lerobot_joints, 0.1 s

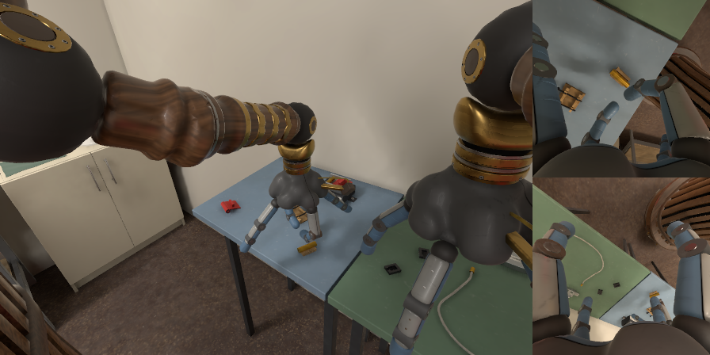R joints 91 54 -116 124 46 -92 -49, 443 -346 199, 0 0 -100, 0 100 0, 195, tips 0 -110 179, 109 0 179, 0 109 179, -109 0 179. L joints -89 55 115 93 -51 -71 55, 498 -26 63, 0 0 -100, -28 -96 0, 20, tips 0 20 163, 145 0 159, 0 -20 163, -145 0 158. Torso joints 618. Camera 136 -396 529, 52 69 -50, 76 -64 -10
{"right_j1.pos": 91.5, "right_j2.pos": 53.6, "right_j3.pos": -116.3, "right_j4.pos": 124.5, "right_j5.pos": 46.1, "right_j6.pos": -92.4, "right_j7.pos": -49.2, "right_grip.pos": 100, "right_thumb_x.pos": 0.0, "right_thumb_y.pos": -109.6, "right_thumb_z.pos": 178.9, "right_index_x.pos": 109.4, "right_index_y.pos": 0.0, "right_index_z.pos": 179.0, "right_middle_x.pos": 0.0, "right_middle_y.pos": 109.4, "right_middle_z.pos": 179.0, "right_ring_x.pos": -109.4, "right_ring_y.pos": 0.0, "right_ring_z.pos": 179.0, "left_j1.pos": -89.3, "left_j2.pos": 54.7, "left_j3.pos": 115.3, "left_j4.pos": 93.0, "left_j5.pos": -50.9, "left_j6.pos": -71.4, "left_j7.pos": 55.4, "left_grip.pos": 10, "left_thumb_x.pos": 0.0, "left_thumb_y.pos": 19.8, "left_thumb_z.pos": 162.5, "left_index_x.pos": 144.5, "left_index_y.pos": 0.0, "left_index_z.pos": 159.0, "left_middle_x.pos": 0.0, "left_middle_y.pos": -19.6, "left_middle_z.pos": 163.2, "left_ring_x.pos": -145.5, "left_ring_y.pos": 0.0, "left_ring_z.pos": 157.8, "t1.pos": 618.1}

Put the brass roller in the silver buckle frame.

{"right_j1.pos": 91.5, "right_j2.pos": 53.6, "right_j3.pos": -116.3, "right_j4.pos": 124.5, "right_j5.pos": 46.1, "right_j6.pos": -92.4, "right_j7.pos": -49.2, "right_grip.pos": 100, "right_thumb_x.pos": 0.0, "right_thumb_y.pos": -109.6, "right_thumb_z.pos": 178.9, "right_index_x.pos": 109.4, "right_index_y.pos": 0.0, "right_index_z.pos": 179.0, "right_middle_x.pos": 0.0, "right_middle_y.pos": 109.4, "right_middle_z.pos": 179.0, "right_ring_x.pos": -109.4, "right_ring_y.pos": 0.0, "right_ring_z.pos": 179.0, "left_j1.pos": -88.9, "left_j2.pos": 54.3, "left_j3.pos": 115.2, "left_j4.pos": 91.8, "left_j5.pos": -50.9, "left_j6.pos": -70.8, "left_j7.pos": 55.9, "left_grip.pos": 10, "left_thumb_x.pos": 0.0, "left_thumb_y.pos": 20.2, "left_thumb_z.pos": 162.8, "left_index_x.pos": 145.5, "left_index_y.pos": 0.0, "left_index_z.pos": 157.8, "left_middle_x.pos": 0.0, "left_middle_y.pos": -19.5, "left_middle_z.pos": 163.2, "left_ring_x.pos": -145.6, "left_ring_y.pos": 0.0, "left_ring_z.pos": 157.7, "t1.pos": 618.1}
